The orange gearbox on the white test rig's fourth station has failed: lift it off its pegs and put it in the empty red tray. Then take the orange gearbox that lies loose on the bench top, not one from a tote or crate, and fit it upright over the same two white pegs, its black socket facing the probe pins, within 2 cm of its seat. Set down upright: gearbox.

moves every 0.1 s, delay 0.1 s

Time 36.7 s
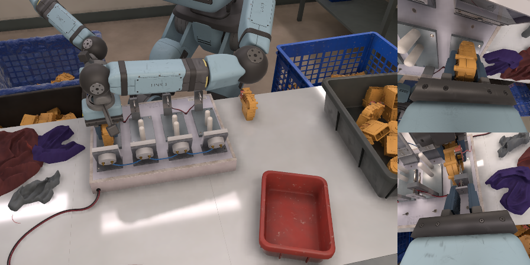C543 R429662455517550415402500480019e356617567 L438668429497600506403498475029e534631457

R498500504
hold
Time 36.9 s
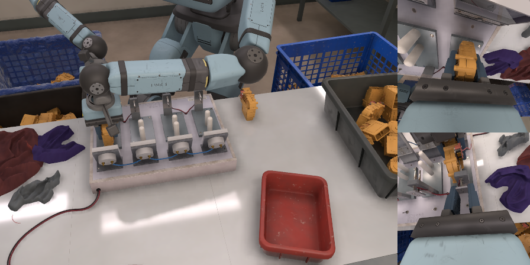C543 R429662456517550415402500480019e355617568 L438668429497600505403498475029e534631457

R499500501
hold
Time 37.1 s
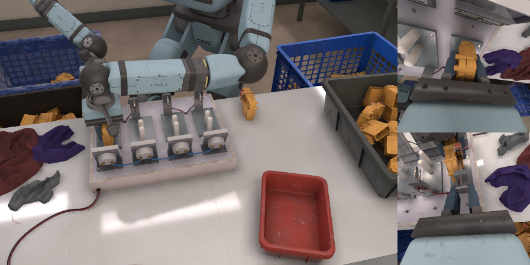C543 R429662457517550415402500480019e355617568 L438668429497600505403498475029e534631457

hold
L500493500
L500485500
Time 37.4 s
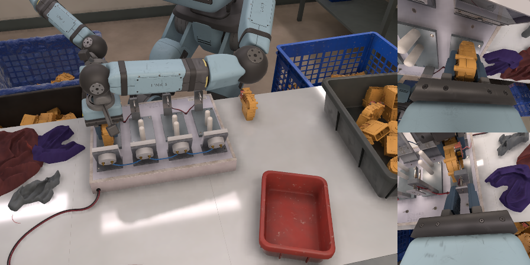C543 R429662457517550415402500480019e355617568 L438668429497600505403498475029e534631457

L500475500e501488495
L500469500e501485494
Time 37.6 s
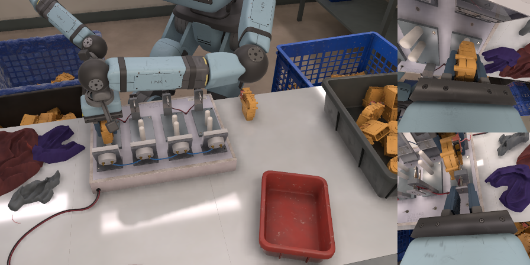C543 R429662456517550415402500480019e355618568 L438664429497600506403498475029e534630456

L503461498e502482493
L509459496
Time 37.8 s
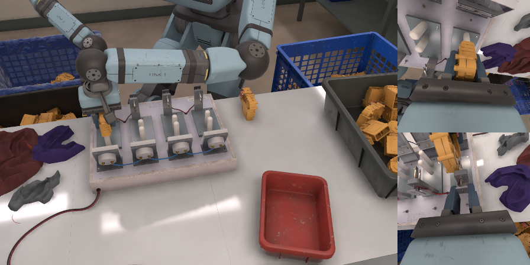C543 R429662457517550415402500480019e355618568 L438656429497600505403498475029e534626455

L523467489500501500500
L537482481500502500500
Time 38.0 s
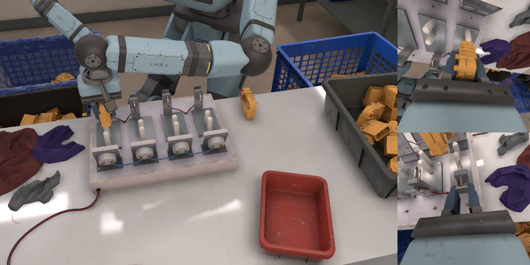C543 R429662457517550415402500480019e355617568 L441647428497600505403498475029e536622453

L544492477500503500500
L546499476500503499500
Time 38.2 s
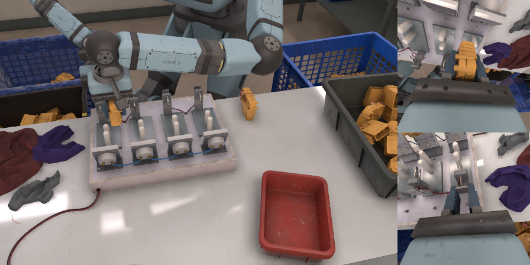C543 R429662457517550415402500480019e355617568 L450644423497600505403498477029e542621452

L546500476499503499500
L546500476499503500500e538494499
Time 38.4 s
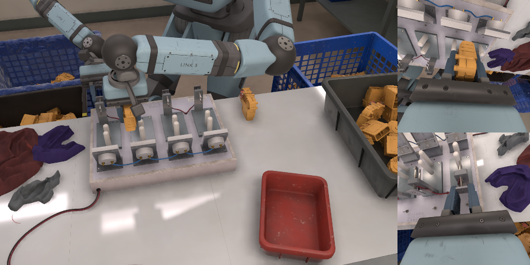C543 R429662457517550415402500480019e355617568 L460644417497600505402498479029e550621451

L546501477
L547501476500502499500
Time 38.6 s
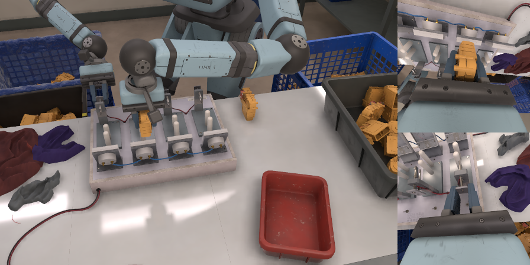C543 R429662457517550415402500480019e355617568 L470644412497600504402498481029e558620451

L547501476499503499500
L546500476499503500500
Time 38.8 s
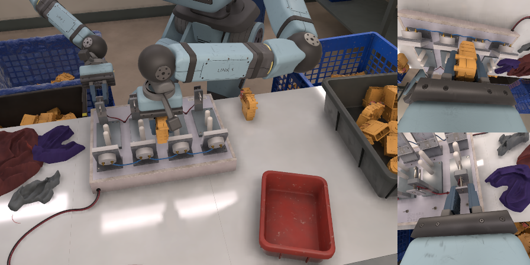C543 R429662457517550415402500480019e355617568 L481644407498600504401499483029e566619451

L546500476499502500500
L546500476499502499500e528492505
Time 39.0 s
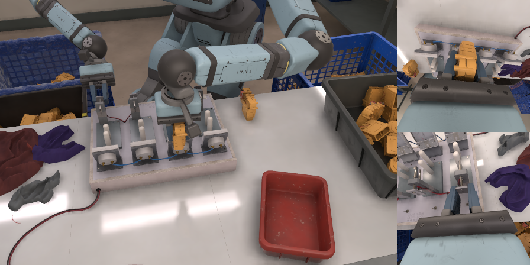C543 R429662457517550415402500480019e355617568 L491644401497600503401498485029e573618452

L546500476499503499500e527490505
L547500476500503499500e525491506
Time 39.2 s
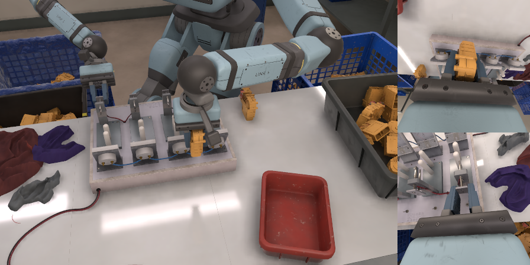C543 R429662456517550415402500480019e355617568 L501644396498600503401499487029e579616453

L547500476500502500500
L546500477499502500500
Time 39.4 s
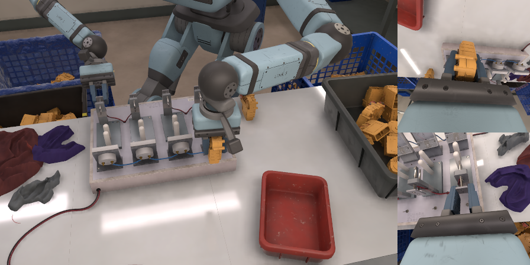C543 R429662457517550415402500480019e355617568 L511645390498600503401499489029e585614454

L546500477499503499500
L546500476499503499500
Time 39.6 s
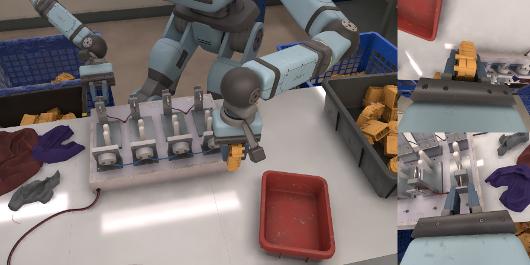C543 R429662457517550415402500480019e355617568 L521645385498600502400499491029e590613455

L546501476499502500500
L546503476499502500500
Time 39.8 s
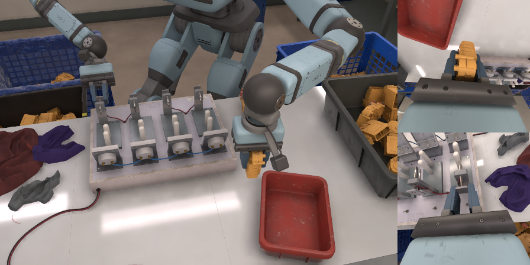C543 R429662457517550415402500480019e355617568 L531645380499600502400499493029e593612456

L545509477499503499500e509494503
L540517479499503499500e506497502
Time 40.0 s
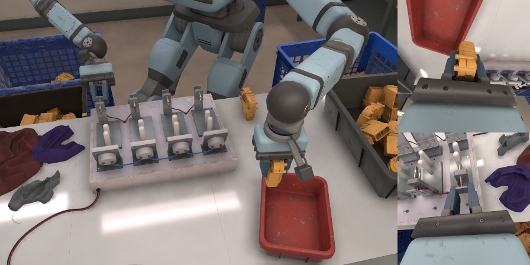C543 R429662457517550415402500480019e355617568 L542646374499600501400499495029e595611457

L531528484499503499500
L521535489499503500500
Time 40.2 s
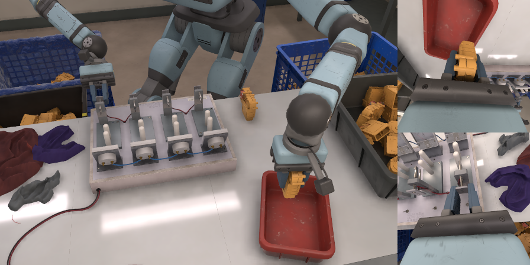C543 R429662457517550415402500480019e355617568 L550650370499600501400499497029e597610458

L510530494499502500500
L503519498499501500500
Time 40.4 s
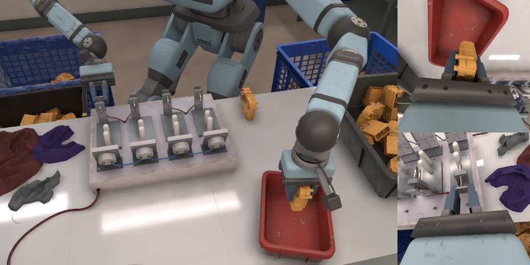C543 R429662456517550415402500480019e355618568 L554659368499600500400499499029e597612458

L500509501
L499504501
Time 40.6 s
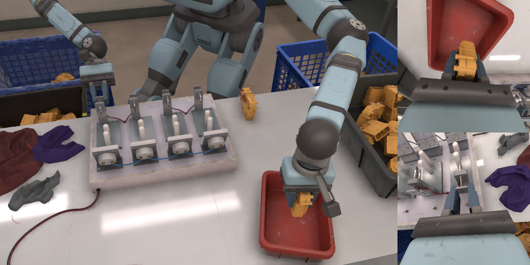C543 R429662457517550415402500480019e355617568 L554662367499600500400499500029e596614458

hold
hold
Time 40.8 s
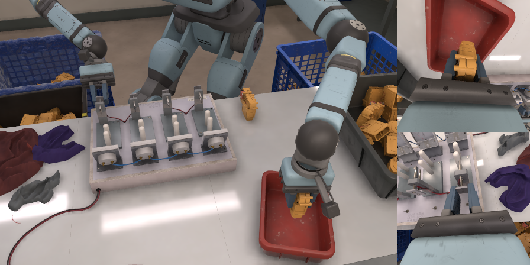C543 R429662457517550415402500480019e355618568 L554663367499600500400499500029e596614459

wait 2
L500507501
L500516501
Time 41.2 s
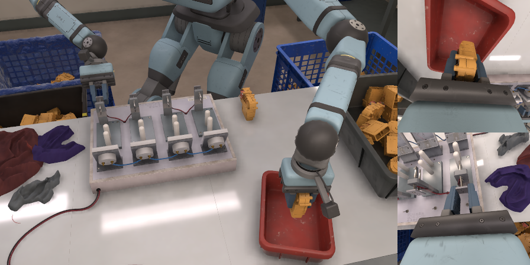C543 R429662457517550415402500480019e355617568 L554663367499600500400499500029e596614458

L500528501
L500536501
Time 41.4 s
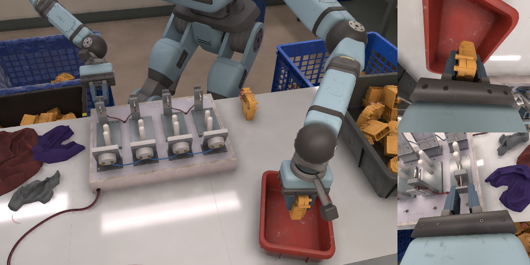C543 R429662457517550415402500480019e355617568 L554666368499600500400499500029e596615459

L500534501
L500526500
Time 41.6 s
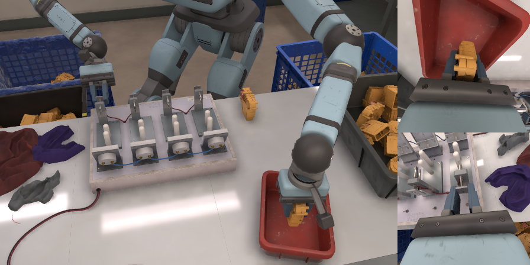C543 R429662457517550415402500480019e355617568 L554674368499600500400499500029e595618459

L500517500
L500510500500500500527
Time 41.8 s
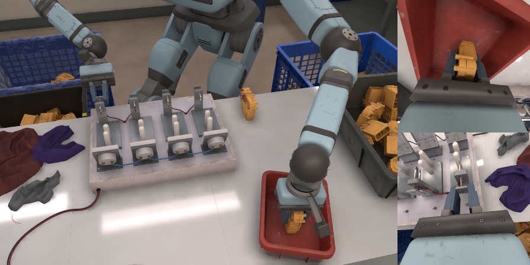C543 R429662456517550415402500480019e355617568 L554680368499600500400499500029e594621459

L500505500
L500503500
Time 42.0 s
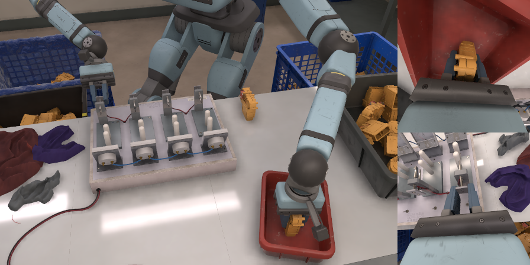C543 R429662457517550415402500480019e355617568 L554683368499600500400499500030e593622459

hold
hold
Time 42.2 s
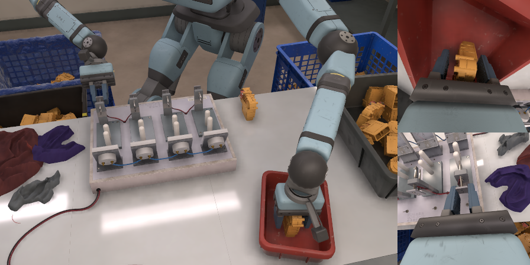C543 R429662457517550415402500480019e355617568 L554683368499600500400499500056e593622459

hold
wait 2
L500493500
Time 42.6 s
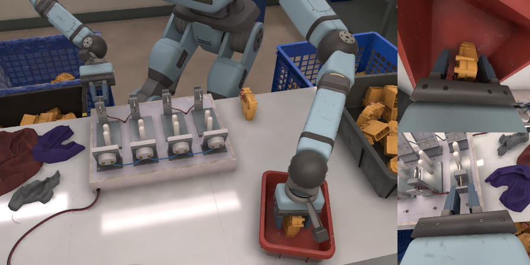C543 R429662457517550415402500480019e355617568 L554683368499600500400499500056e593622459

L500484500e505490499
L500470500
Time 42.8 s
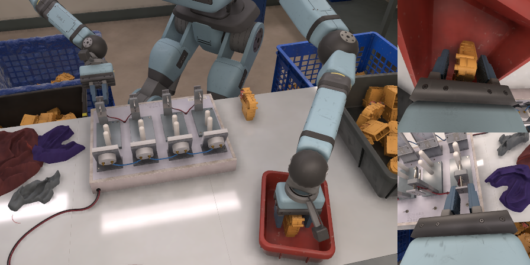C543 R429662456517550415402500480019e355617568 L554681368499600500400499500056e593622459

L500459502500500500510
L498453507
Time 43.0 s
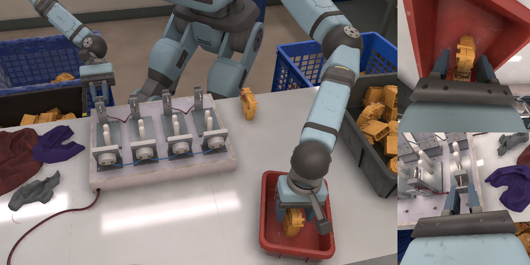C543 R429662456517550415402500480019e355617568 L554674368499600500400499500056e595619459

L498455515
L496469530500499500500
